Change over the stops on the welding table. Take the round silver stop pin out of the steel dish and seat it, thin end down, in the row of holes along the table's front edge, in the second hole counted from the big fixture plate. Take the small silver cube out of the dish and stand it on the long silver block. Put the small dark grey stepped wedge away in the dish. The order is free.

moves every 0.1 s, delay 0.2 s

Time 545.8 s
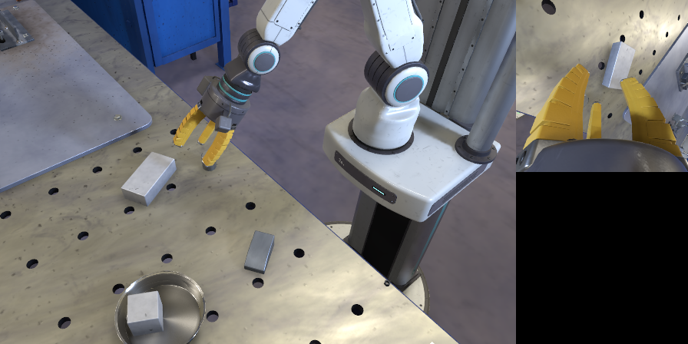C547 R470662416448584484418446483058e543560440

R494497444497497494500
R494497445497498494500
R494497445498499494500
R494496445498499494504
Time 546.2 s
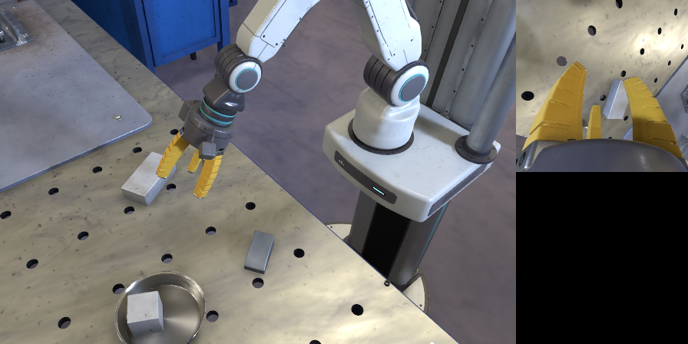C547 R466660394457587478414453481066e538564432

R495496445499500494500
R495497446499500494500
R494497446499501494500
R493497447500501494504
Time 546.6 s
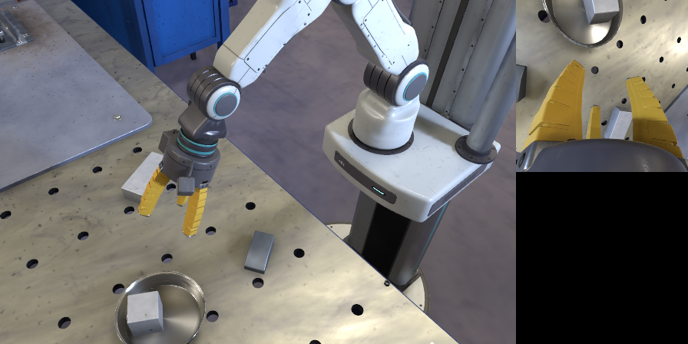C547 R463659371466591476410461482071e533570421

R494497451500502495500
R494497454500502496500
R495502462499502497500
R494512472500501498500
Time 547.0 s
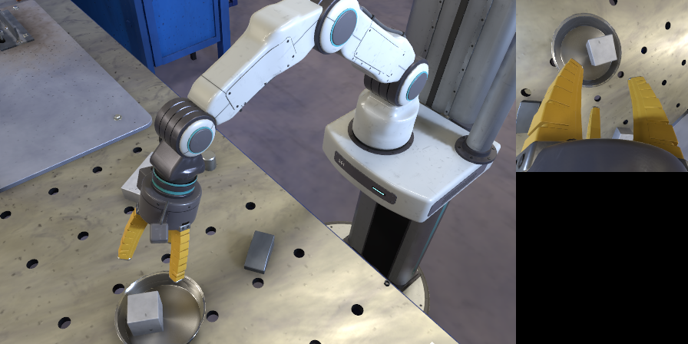C547 R460658349473594477406469484076e526583408

R495513484500501499500
hold
R500500500499500501500
hold
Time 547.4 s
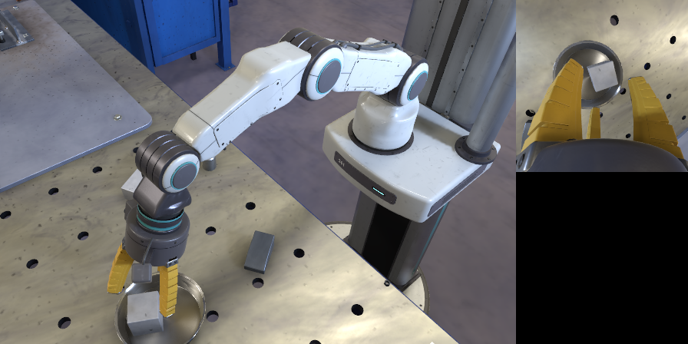C547 R458662339476595478405473485076e521598398

hold
R500499500
hold
R499501501
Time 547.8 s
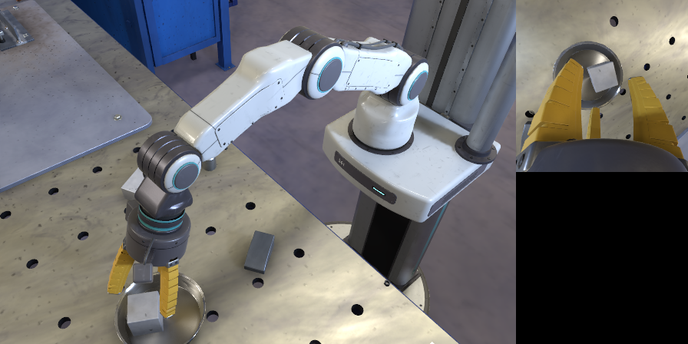C547 R458662339476594477405472485076e521597398

R498509500
R497517498
R496522497
R496524497
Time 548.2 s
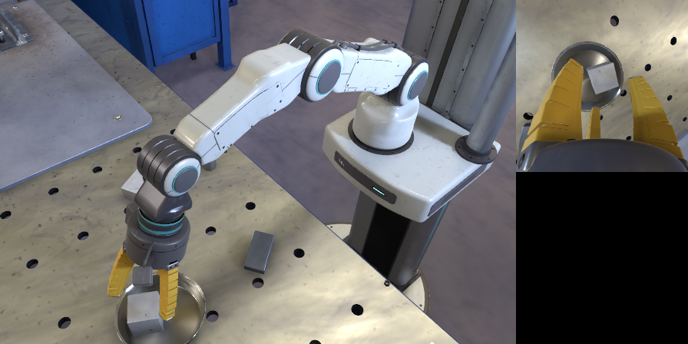C547 R458665338476594477405472485076e520598398

R496521497
R497515498
R498507499
hold
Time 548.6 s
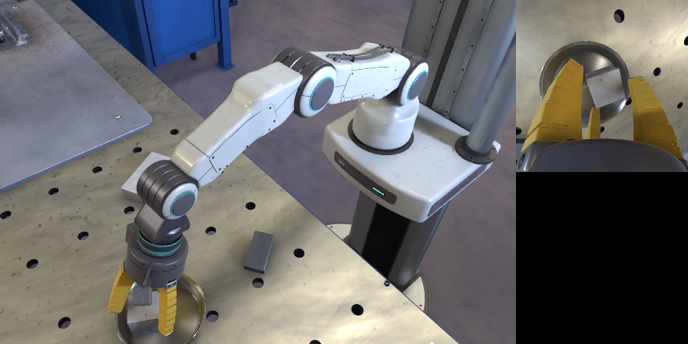C547 R456674337476594477405472485076e518604396

hold
R500499501500500500465
hold
hold
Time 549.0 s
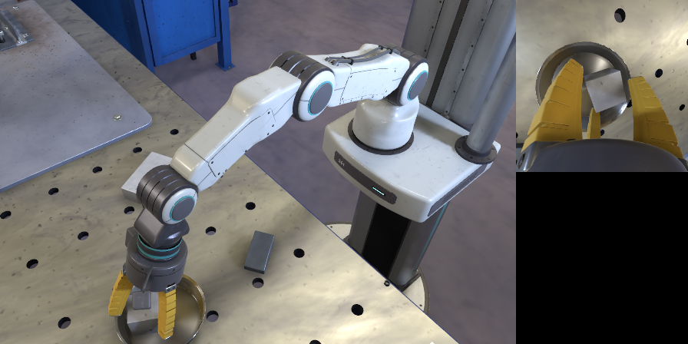C547 R456675336476594477405472485076e518606396

hold
hold
hold
hold
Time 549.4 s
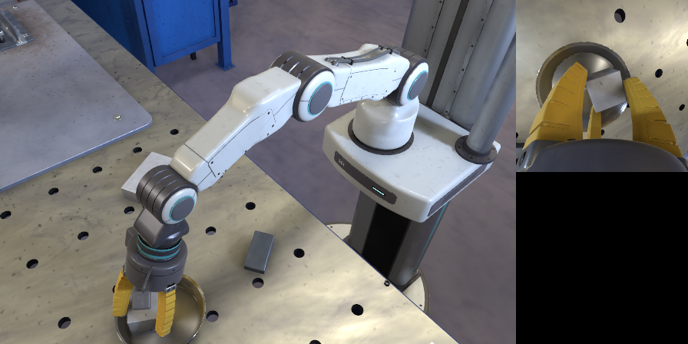C547 R456675336476594477405472485062e518606396

hold
hold
hold
hold
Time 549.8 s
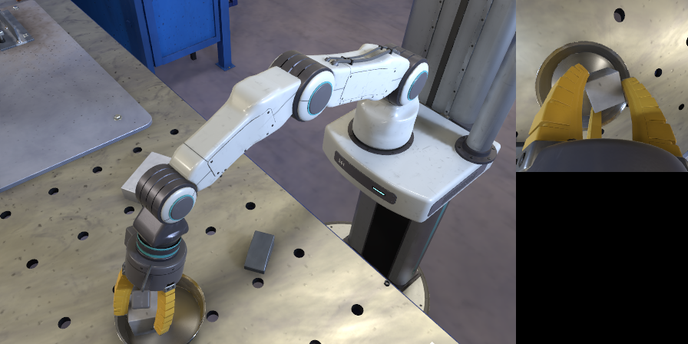C547 R456675337476594477405472485059e518606396

hold
R500486504
R499471509499501500500
R496463522499504501500
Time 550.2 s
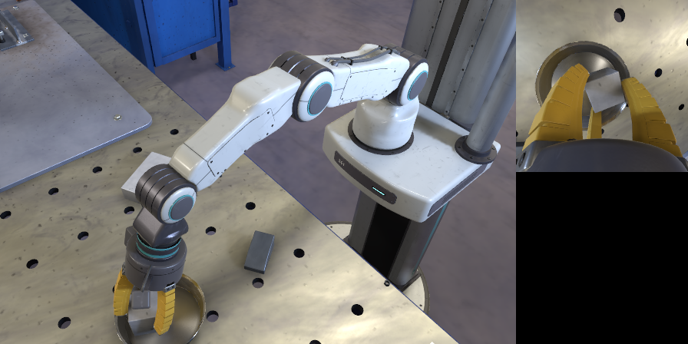C547 R456675337476595478405473485059e518606396

R495469537500506500500
R493481547500507500500
R492492551500508500500
R492499553500509500500
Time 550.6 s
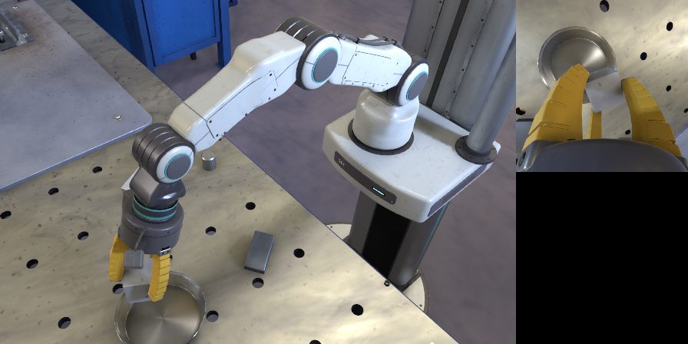C547 R454662347474594478404472491059e520595402

R491499554500509500500
R491499554500509500500
R491499554500509499500
R492499554500510499500
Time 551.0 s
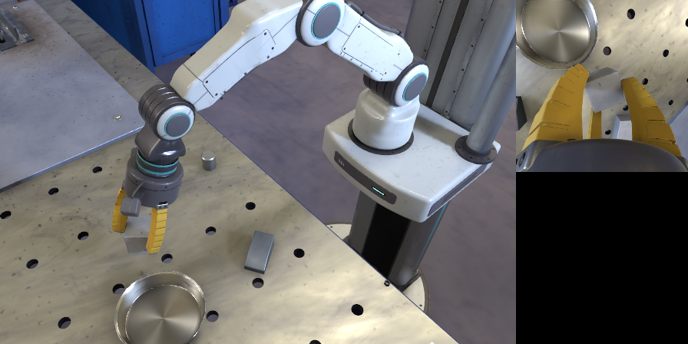C547 R451662370471594482404472504059e521583414

R492499554500510500500
R491500553500510500500
R491500553500510500500
R491499553500510500500
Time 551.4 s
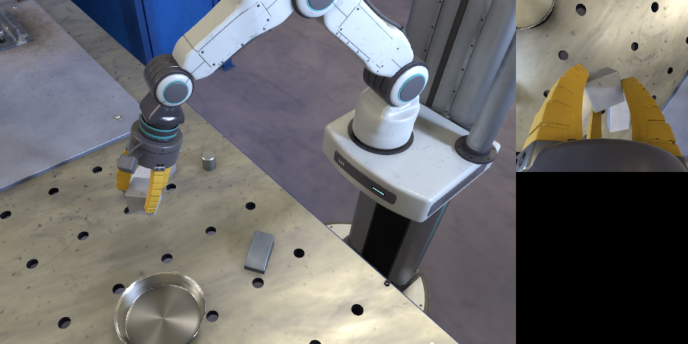C547 R448662392469594486406472518058e522577424

R492500551500510500500
R494505539500508499500
R496510525500505500500
R498508513500502500500
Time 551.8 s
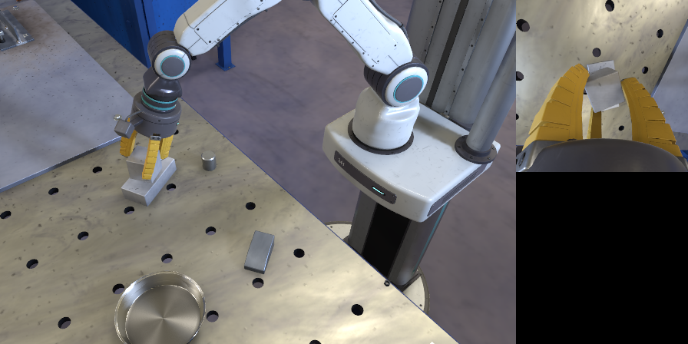C547 R445663413468594491409472532058e521574433

hold
hold
hold
hold
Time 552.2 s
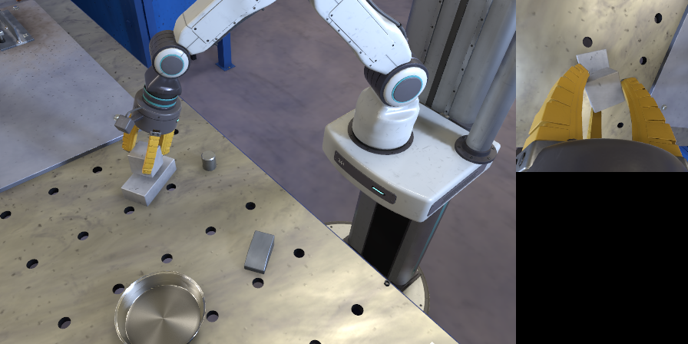C547 R444666417468594492410472534058e520575436

hold
hold
R501498500
hold
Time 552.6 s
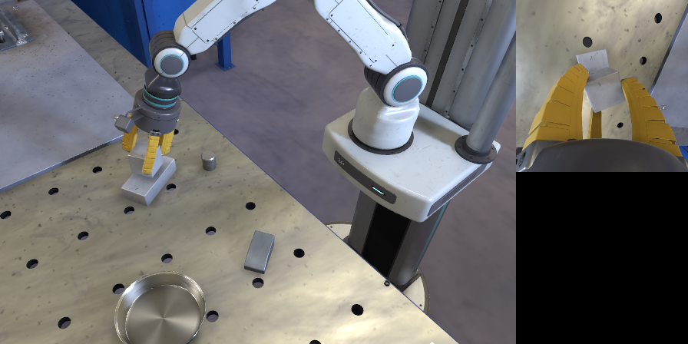C547 R444666417468594492410472534058e520575436

hold
R500499500
hold
R500502500
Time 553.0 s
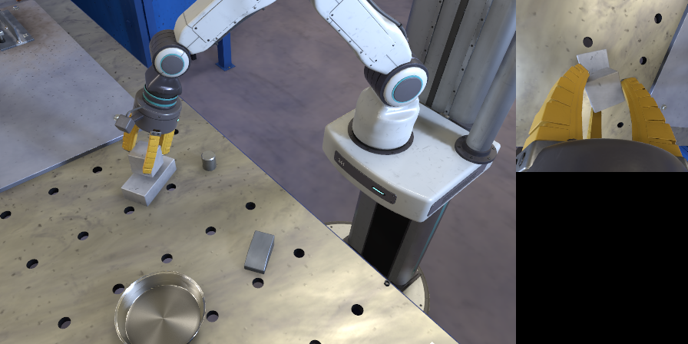C547 R444665417468594492410472534058e520575436

R499507501
R498509502
R499508502500501500500
R500505501
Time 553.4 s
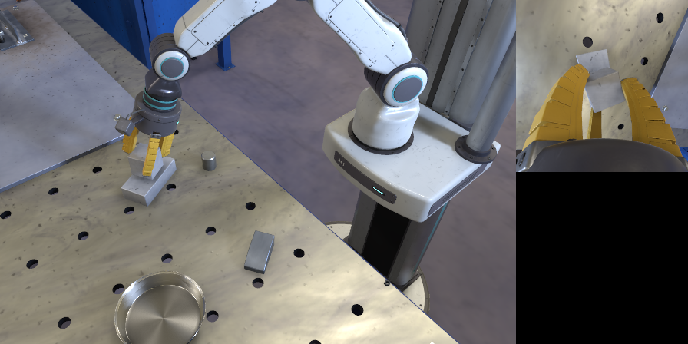C547 R444668417467594492410472534058e519576436

R500502500500500500500
hold
hold
R500501500500500500520
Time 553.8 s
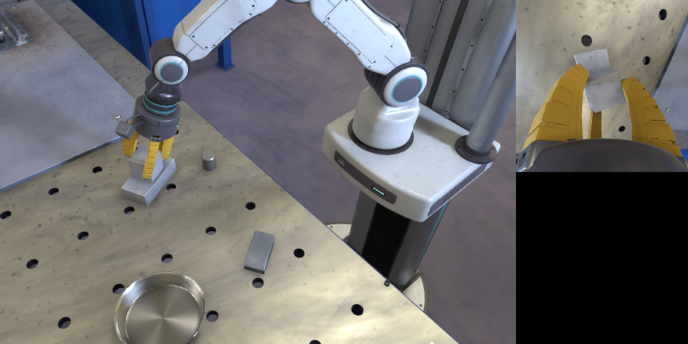C547 R443670418468594492410472535058e518577436

R500500500
hold
hold
hold
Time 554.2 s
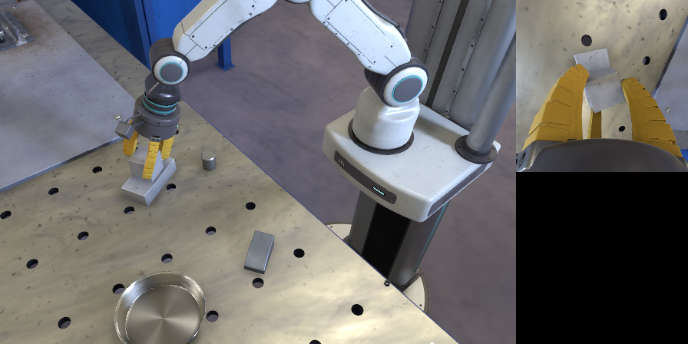C547 R443670418468594492410472535059e518577436

hold
hold
hold
hold
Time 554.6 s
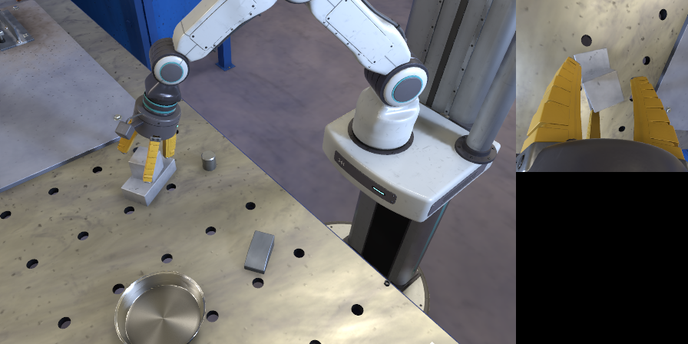C547 R443670418468594492410472535081e518577436

hold
R508486498500499500500
R517474495500498500496
R529476485500496499500
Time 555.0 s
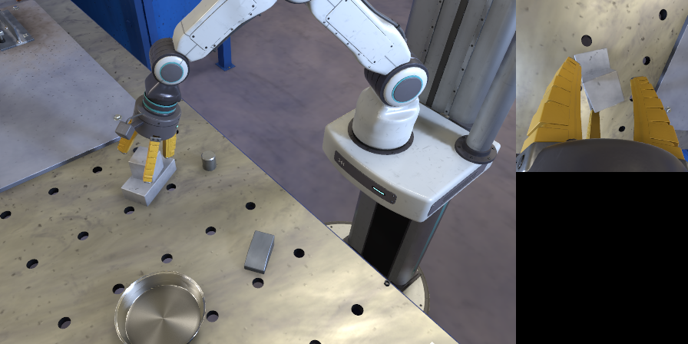C547 R444669417468594492410472535081e518577436

R538488476500493497494
R541497470501491497500
R543502467501490497500
R543504466501490497497
